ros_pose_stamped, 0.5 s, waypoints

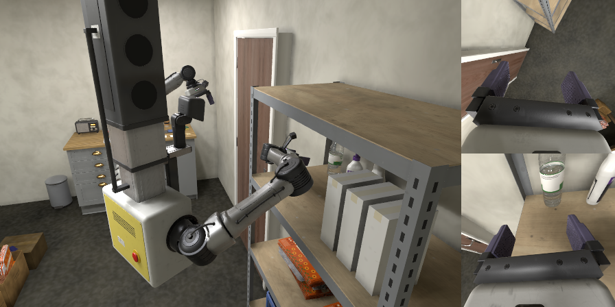R 698 -178 104, 89 -33 -31, -35 -94 0, 94. L 510 277 308, 21 -36 -91, -94 20 -29, 94. Base. Camera -424 -834 631, 66 65 -37, 70 -71 -1
right_pose: {position: {x: 0.6978, y: -0.1776, z: 0.1045}, orientation: {x: 0.795, y: -0.144, z: 0.580, w: 0.103}}
right_gripper: {position: 0.0938}
left_pose: {position: {x: 0.5095, y: 0.2771, z: 0.3083}, orientation: {x: 0.598, y: -0.773, z: 0.209, w: 0.029}}
left_gripper: {position: 0.0940}
base: {forward: 0.0000, left: 0.0000, turn_left: 0.000}

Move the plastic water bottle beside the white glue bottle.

finished: true
